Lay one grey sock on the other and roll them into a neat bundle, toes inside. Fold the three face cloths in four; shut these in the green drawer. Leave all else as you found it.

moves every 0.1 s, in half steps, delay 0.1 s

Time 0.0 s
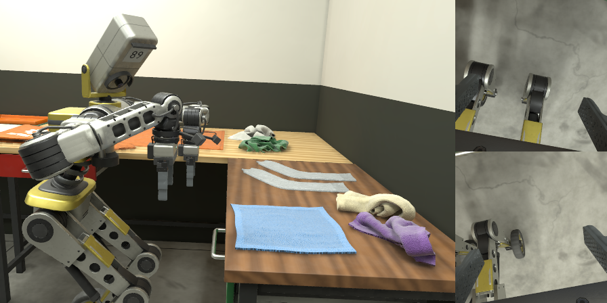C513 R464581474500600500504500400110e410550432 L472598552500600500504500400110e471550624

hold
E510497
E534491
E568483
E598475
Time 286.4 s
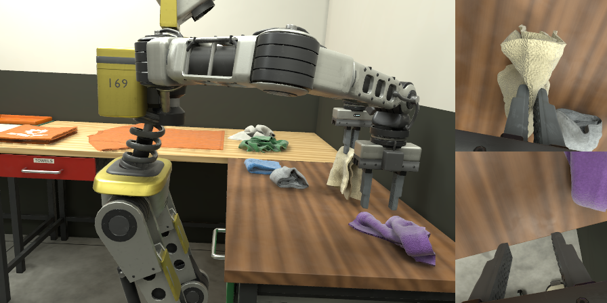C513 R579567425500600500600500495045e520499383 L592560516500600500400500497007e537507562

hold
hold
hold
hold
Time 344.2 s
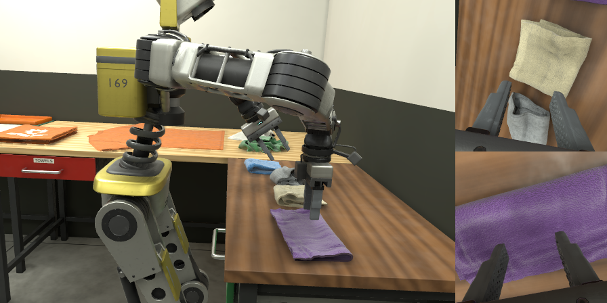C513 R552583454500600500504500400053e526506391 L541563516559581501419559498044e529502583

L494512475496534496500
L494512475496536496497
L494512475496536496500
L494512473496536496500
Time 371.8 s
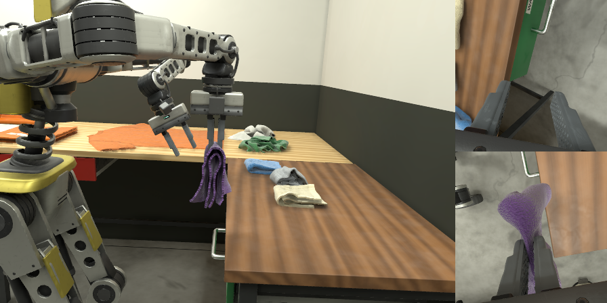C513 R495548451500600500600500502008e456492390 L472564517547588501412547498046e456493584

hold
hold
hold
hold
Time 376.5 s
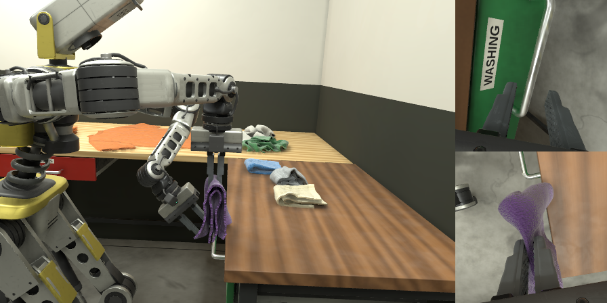C513 R495568451500600500600500502008e456511390 L490615491570572500428570500033e466538551

L536538501
L534536501
L522520500
hold
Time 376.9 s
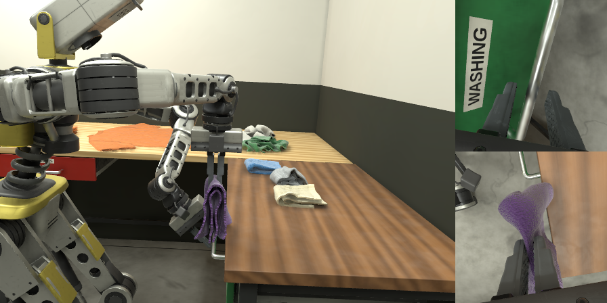C513 R495568451500600500600500502008e456511390 L498623491571571501429571500033e465543549

hold
L500500500
L500500500500500500483
hold
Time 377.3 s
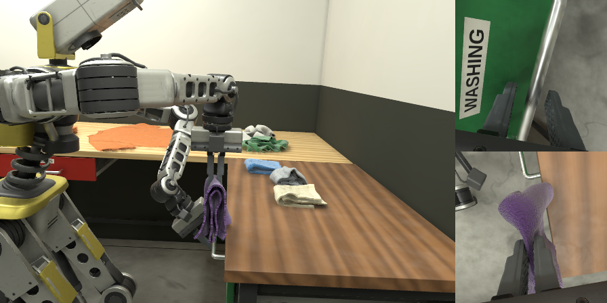C513 R495568451500600500600500502008e456511390 L499624491570571501429570500030e465543549

hold
hold
L500500500500500500484
hold
hold
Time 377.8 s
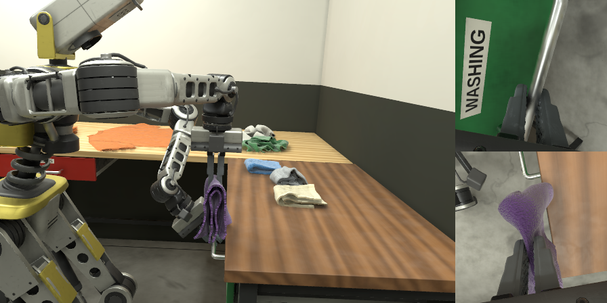C513 R495568451500600500600500502008e456511390 L499624491571571500429571500011e465543549

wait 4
L494502499
L490502501
L484502501500500502500e502494498
L480502500500502504500
L478502500
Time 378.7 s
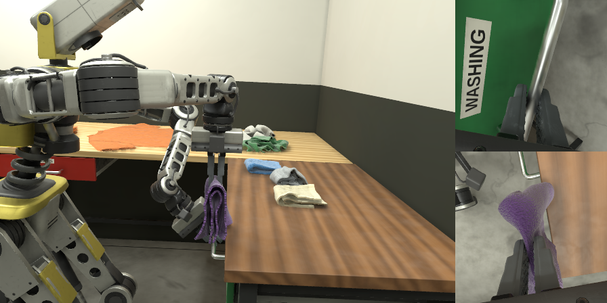C513 R496568451500600500600500502008e456512390 L499624491571571500429571500012e465543549

hold
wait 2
L482502500
L480502500
L480502500
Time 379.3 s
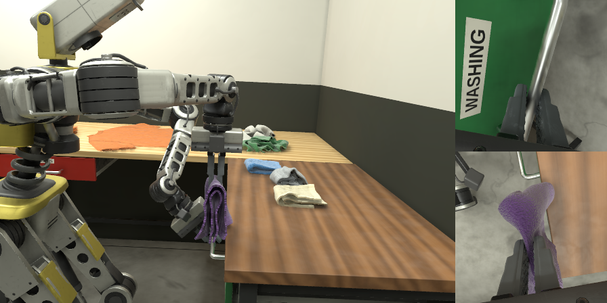C513 R496568451500600500600500502008e456512390 L498624491571571500429571500012e465543549

L480502500
hold
L482502500
hold
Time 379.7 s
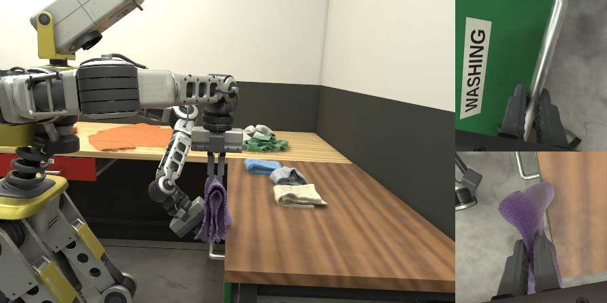C513 R496568451500600500600500502008e456512390 L497624491571571500429571500012e465543549

hold
L476502500499500506500
L470502499
L466502501501500508500
L466502501501502508500
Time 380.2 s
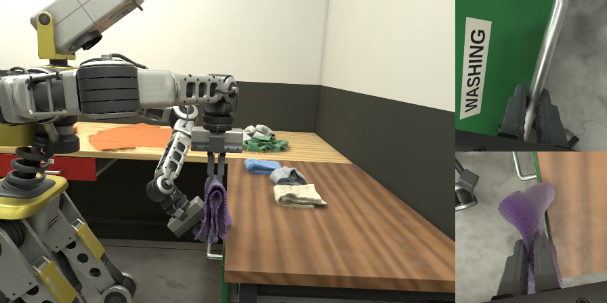C513 R496568451500600500600500502008e456512390 L495624491570572500428570500012e465543549

L462502501501502510500
L456502500501500512500
L452504500501500514500
L450504500501500514500
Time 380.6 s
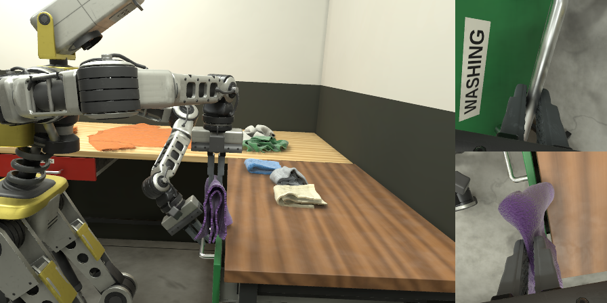C513 R496568451500600500600500502008e456512390 L490624491565576500424565500012e465543550

L446504499501502516500
L442504501500502520500
L440504501500502522500e500496502
L438504500500502520500e500496500
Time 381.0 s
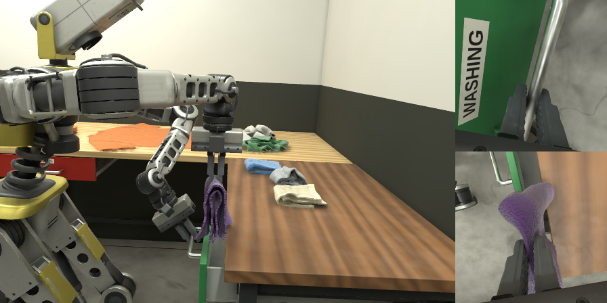C513 R496568451500600500600500502008e456512390 L482624491558582500418558499012e465543551

L436504500500502520500
L436506500500502522500
L436506500500502522500
L434506500500502524500
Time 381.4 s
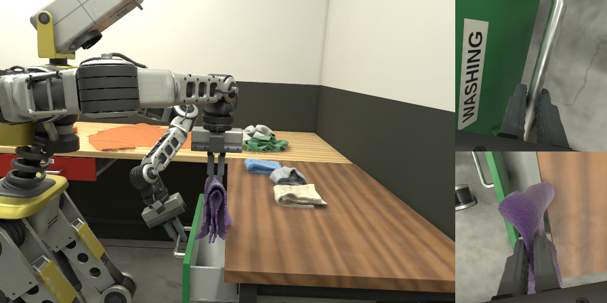C513 R496568451500600500600500502008e456511390 L472624491548588500412548499012e465543552

L434506500500502524500
L436506500500502522500
L436506500500502522500
L438506500500502522500e498506498
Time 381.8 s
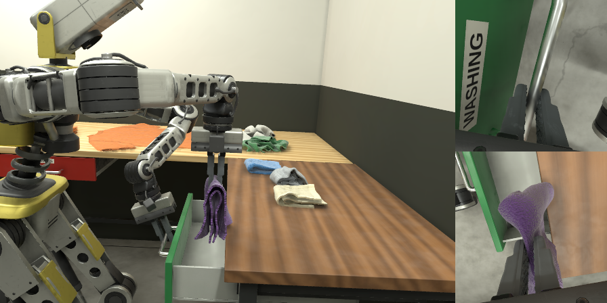C513 R496568451500600500600500502008e456511390 L462624491536593500407536499012e464544553

L454506500501502516500
hold
hold
L482506500
L480506500501500508500
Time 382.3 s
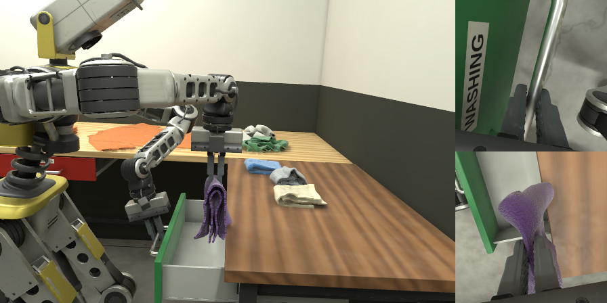C513 R495568451500600500600500502008e456511390 L457624491530595500405530500012e464544553

L470506499501500510500
L462506501501502512500
L464506501
hold
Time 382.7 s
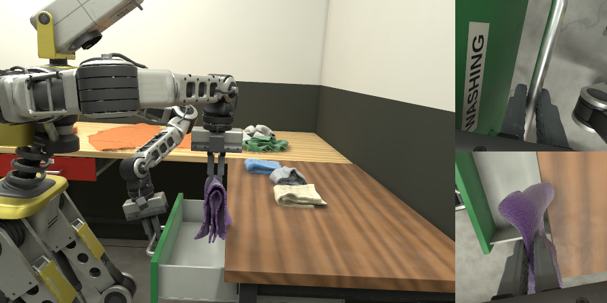C513 R496568451500600500600500502008e456511390 L454624491527596500404527499012e464544553

L482506500499502508500
hold
hold
L472506499501500510500
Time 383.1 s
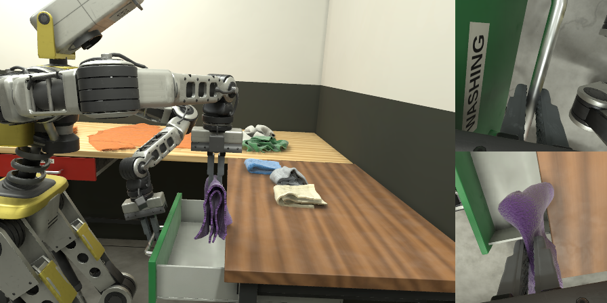C513 R495568451500600500600500502008e456511390 L453624491526597500403526500012e464545553

L462506501501502512500
L464506501
L474506500499502508500
hold
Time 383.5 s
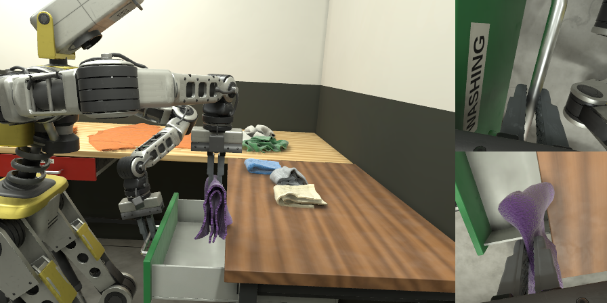C513 R495568451500600500600500502008e456511390 L450624491524597500403524500012e464545553

hold
L470508499501502510500
L460508500501502514500
L464508501
L476508500
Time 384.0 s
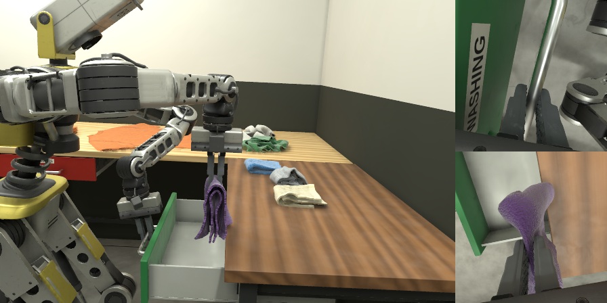C513 R496568451500600500600500502008e456511390 L448624491520598500402520499012e464546553

hold
hold
L470508499501502510500
L460508500501502514500
L462508501
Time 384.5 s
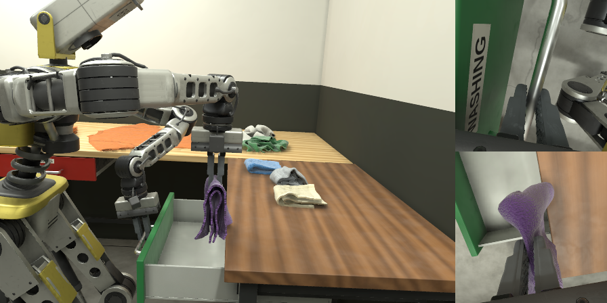C513 R496568451500600500600500502008e456511390 L446624491518598500402518499012e463546553

hold
hold
hold
L472508499499502510500
L462508501501502514500
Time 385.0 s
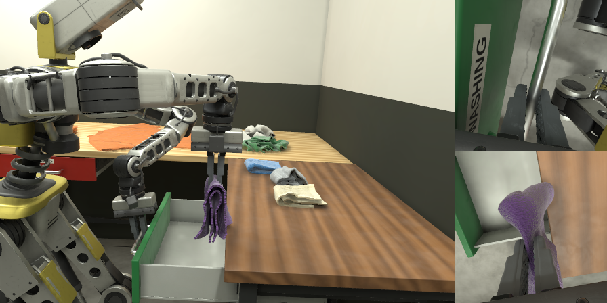C513 R495568451500600500600500502008e456511390 L444624491516599500401516500012e463547553

L464508501
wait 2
L482508500
L480508500
L470508499499502510500
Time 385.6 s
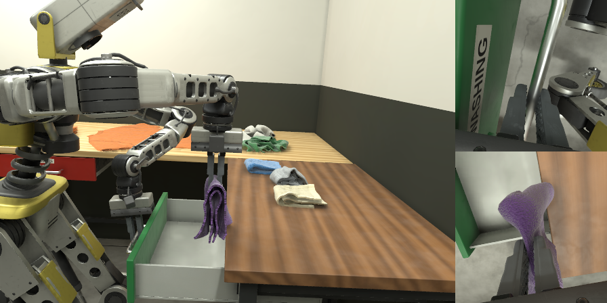C513 R495568451500600500600500502008e456511390 L441624491513599500401513500012e463548553

L460508500501502514500
L464508499
L476508500
hold
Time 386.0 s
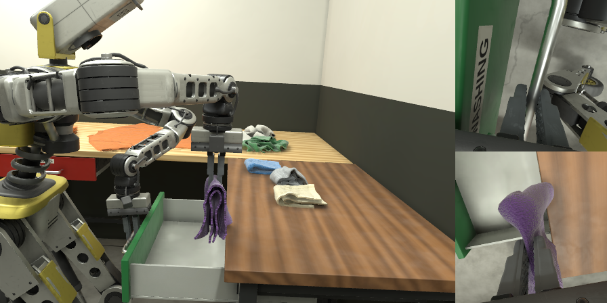C513 R495568451500600500600500502008e456511390 L438624491509600500400509499012e463549553

hold
L470508499499502510500
L460508500499502514500e496508496
L464508499
L478508500
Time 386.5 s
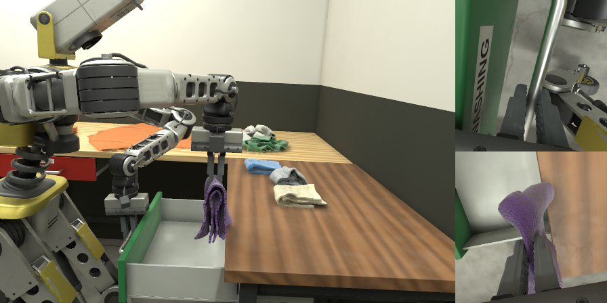C513 R496568451500600500600500502008e456511390 L435624491507600500400507500012e463549553

hold
hold
L482508500
L472508499501502510500
L462508501501502512500
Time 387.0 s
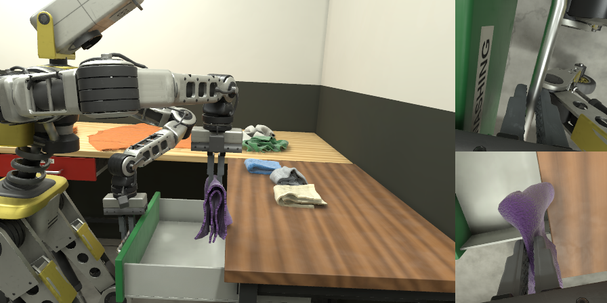C513 R495568451500600500600500502008e456511390 L434624491506600500400506500012e463549553

L464508499501502512500
hold
hold
hold
R486508503 L490508499
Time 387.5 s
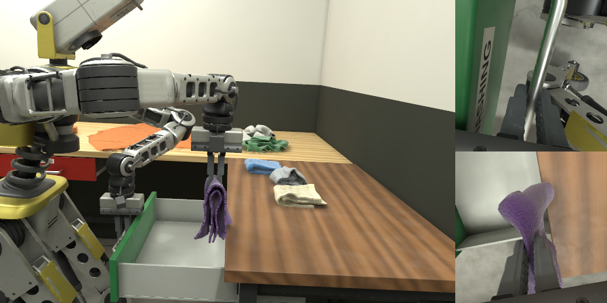C513 R495568451500600500600500502008e456511390 L431624491502600500400502499012e462550552

R473518506500502500500 L498508500499502506514
R471524507500504500500
R475526508500504500500 L502502500
R485530507500502496500 L502478500500500500500
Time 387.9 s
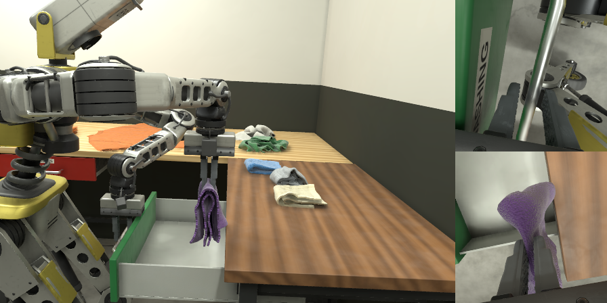C513 R491571452500600500600500501008e455513389 L431625491500600500400500500026e462550553

R491534505499500490500 L502456500
R497536506499500488500 L502440500
R502538504501500488500 L504430500500500500504
R506538503501500486500 L510428505
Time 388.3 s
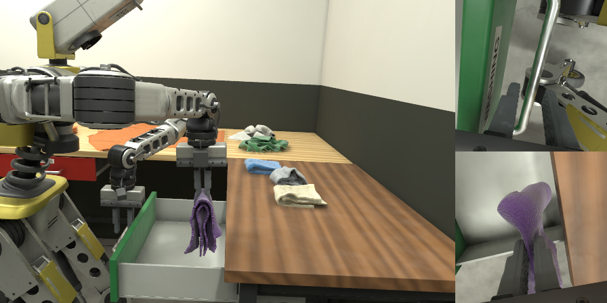C513 R489578453507600500600493500008e455516388 L431617491500600500400500500026e464546553

R508536503499502486500 L515432509500500500504
R512534503499502486500 L525440514
R516536503501500486500 L532448519500500498500
R518536502501500486500 L544458526
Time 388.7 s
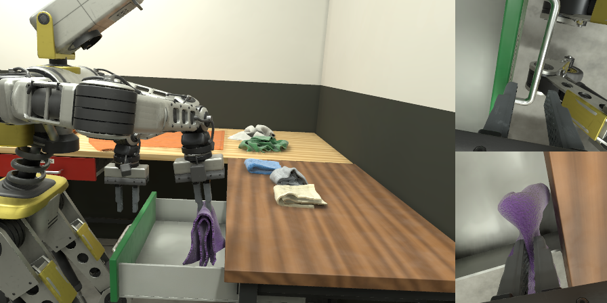C513 R491586454516599500599484500008e455520388 L435602493500600500400500500031e466537557

R518534500499500484500e502508500 L551464533500500498505
R516534501499500484500e502510502 L557468535500498498500e489460555
R516534501499500484500 L561472538500498496500
R512534501499500484500 L563474538
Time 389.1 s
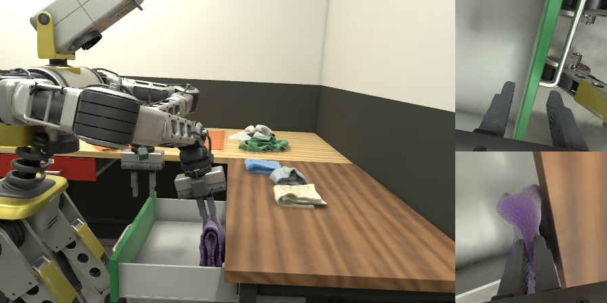C513 R494594454527596500596473500008e456523389 L445593499501600500400501500036e464528568

R506532501499500484500 L563474540500500498505
R498526500499500484500 L563472540500500496500
R490520499501500486500 L563474540
R480516500501500488500 L561476542500500496500
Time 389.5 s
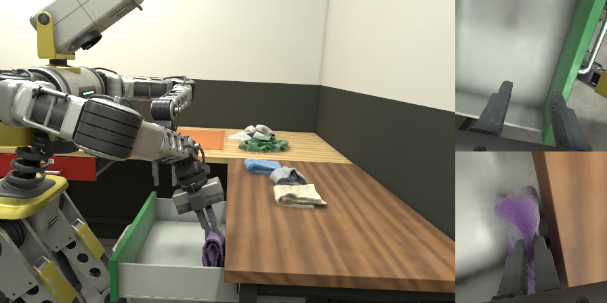C513 R496601454538593500593462500008e456527389 L459587508504600500400504499041e459523580

R472512499499500488500 L558476543500500496504
R466510497499500490500 L556478547500500496500
R466508497501500490500 L551482553501498494500
R466510497501500490500 L545486558501498490500
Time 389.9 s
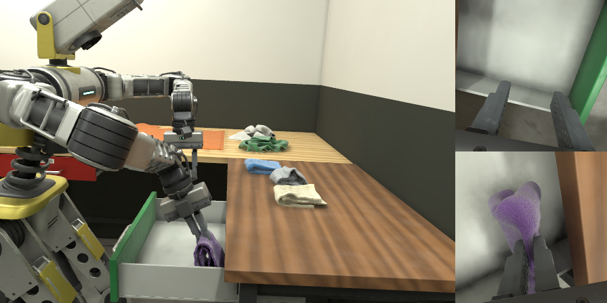C513 R490604454545589500589455500008e454530387 L472582518506600500400506499045e454520588

R466510497499500490500 L540488564501500486503e462488543
R464510497499500492500 L538490568501500486500
R464510495501500492500 L536494569501500486500
R464512495501500494500 L534496573501498484500
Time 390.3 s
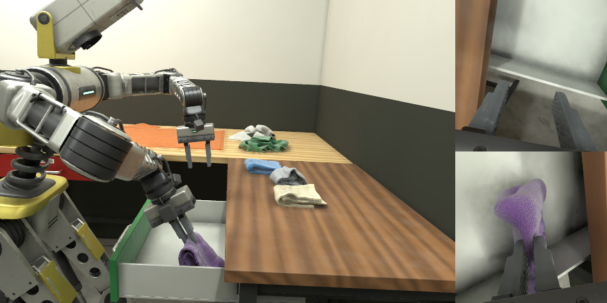C513 R482606454551586500586449500008e452534386 L482579532515599500401515499048e446518598

R466512497498500496500 L532496573501498484500
R466514499498500500500e502510504 L532496573501500486500
R464516499500500504500 L532496573499500486504
R466516501501500506500 L532494573499500486500
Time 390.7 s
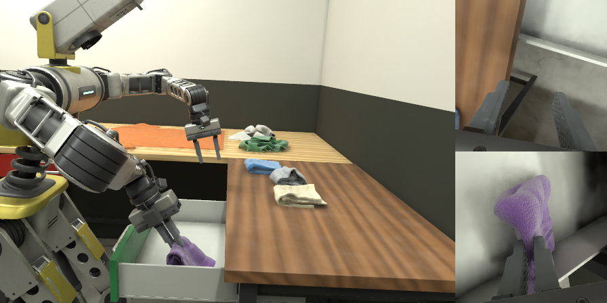C513 R474609453553585500585447500008e451537385 L489578548526597501403526498048e435519607

R468518499499500508500 L532494573501500486500
R472520499499500516500 L534494571501498486500
R476522500500500526500 L534494573501498486500
R482524500501500530500 L532494573501500484500
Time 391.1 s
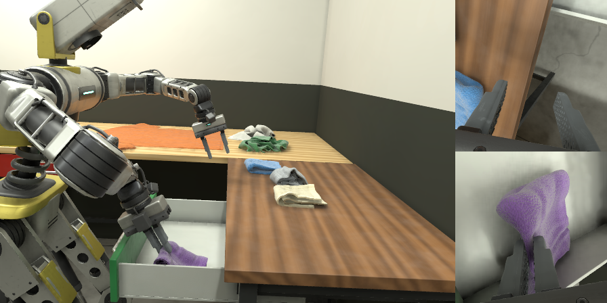C513 R467613453546589500589454500008e450540385 L496577564536593501407536498052e424520613

R484524501501500530500 L532494573499500484504
R486526501499500532500 L532494573499498486500
R490526501499500532500 L530494567501498486500
R494528499501500530500 L518496542
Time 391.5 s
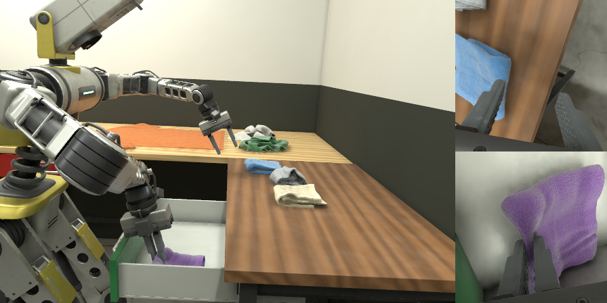C513 R464618453525597500597475500008e451538386 L503575580546589501411546498056e416521616

R494526499501500528500e511494511 L507498515
R496516500500500518500e509494509 Le500494500
hold
R500500500500500502500
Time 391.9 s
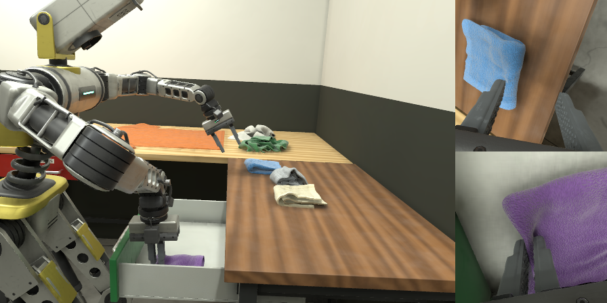C513 R463623453506600500600494500008e453538388 L506575586549587502413549498056e414521616

hold
R500500500
hold
R496500500500500502510
R492500499500500504500
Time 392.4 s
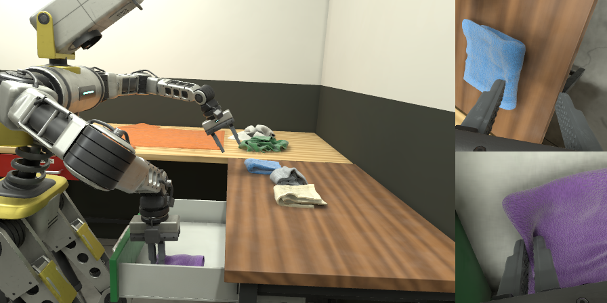C513 R463623453506600500600494500008e453538388 L506575585550587502413550497056e414521616

R490498499500500504516
R488496499500500504500
R486488501499500506506
R486472501
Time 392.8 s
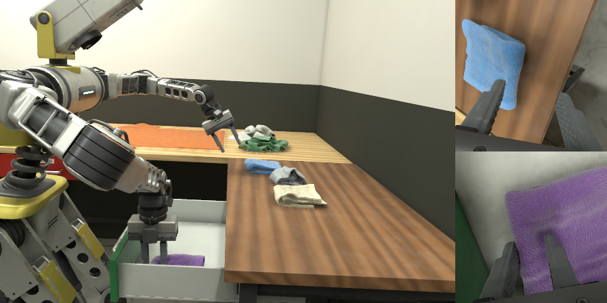C513 R461623453503600500600497500030e453537388 L506575585549587502413550497056e414521616

R490458499500500504500
R504448496
R515444491
R517444487
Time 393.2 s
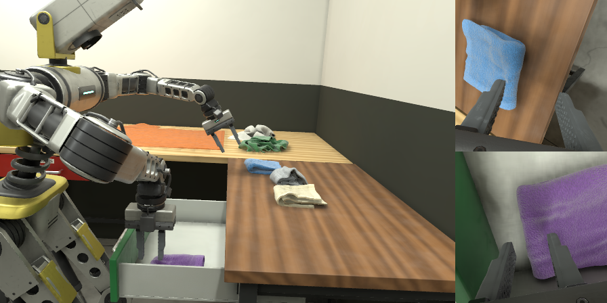C513 R459614452500600500600500500036e452533386 L506575585550587502413550497056e414521616

R518448482500500500503
R516450475
R515454467
R514456461
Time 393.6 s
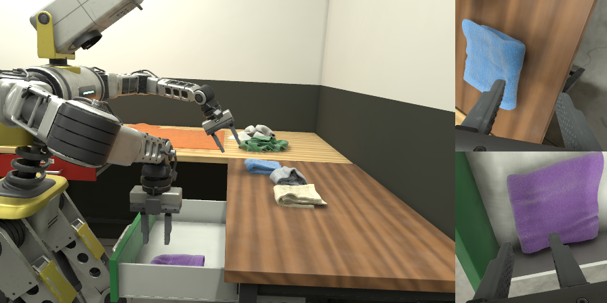C513 R463603448500600500600500500039e449527381 L506575585549587502413550497056e414521616

R512458457
R512458457
R514458457
R514458459
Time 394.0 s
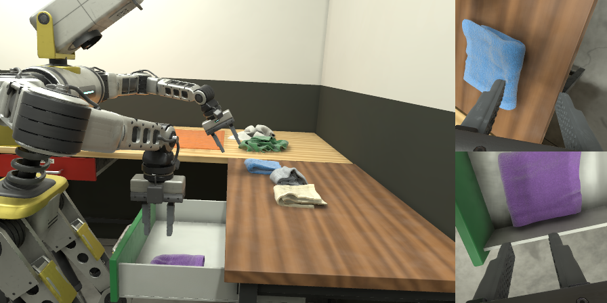C513 R466593439500600500600500500039e441522374 L506575585550587502413550497056e414521616

R511464465
R506482480
hold
hold
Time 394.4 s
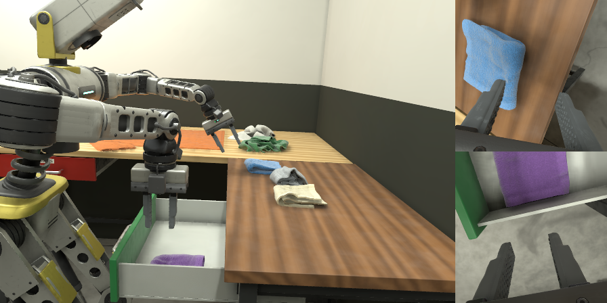C513 R468586432500600500600500500039e434519369 L506575585550587502413550497056e414521616

hold
hold
L514510505500500502500
L527520510500502504500
L533524513499502506500
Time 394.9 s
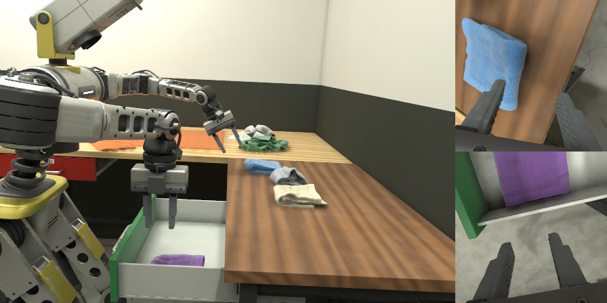C513 R468586432500600500600500500039e434519369 L508576586549587502413549498056e415521616

L533524513499500506503
L533522513500500504500
L533522515500500504500
L531524513499500506500
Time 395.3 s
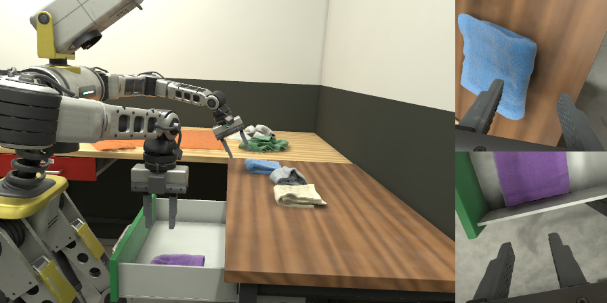C513 R468586432500600500600500500039e434519369 L515581589545589501411545498059e422522613

L529524511501500506500
L525528508501500506500
L522534506500500504497
L520536504500500504500
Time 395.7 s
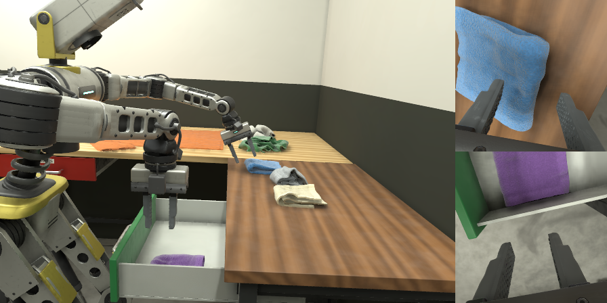C513 R468586432500600500600500500039e434519369 L521587591541591501409541498059e430524610

L516534501500500504491
L512522501500500500500
L510510501500500496492e506498497
Re500492500 L508502501501500490500
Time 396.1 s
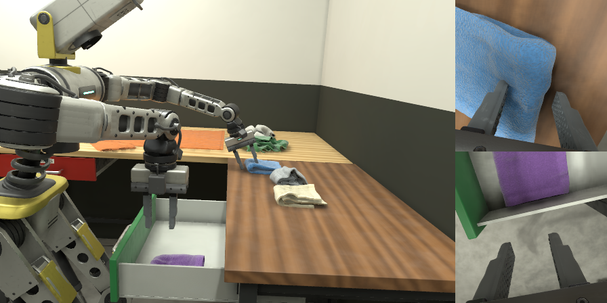C513 R468586432500600500600500500039e434519369 L525594592539592501408539498041e434526607

L508498501501500488492
L506500501501500488500
L504500500499500488492
L504500500499500488500
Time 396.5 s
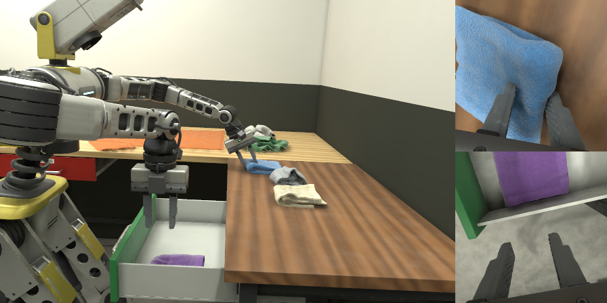C513 R468586432500600500600500500039e434518370 L526594592547588501412547498025e433526608

L504498500501500486490
L504498500501500486490
L502500500499500486494
L502500500
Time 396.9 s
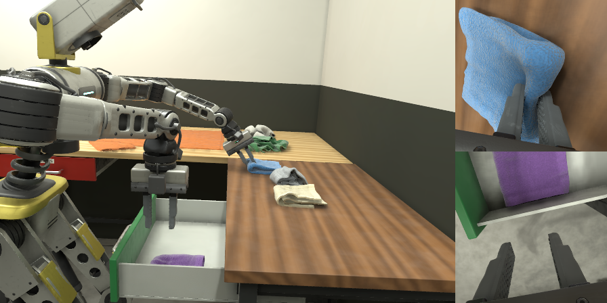C513 R468586432500600500600500500039e434518370 L527593592556583501417556498011e430526609

L502500500500500496500
hold
hold
hold
